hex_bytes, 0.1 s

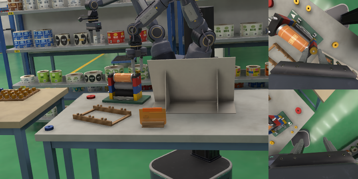R -267 243 2172, 0 100 0, -62 0 78, 70. L -11 386 1870, 0 100 -2, 97 0 24, 32. Base. Camera 565, -2 26 97, 100 8 0

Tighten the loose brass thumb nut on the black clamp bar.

8008008008008008005C77FE7F97FD80B810563B47800800800
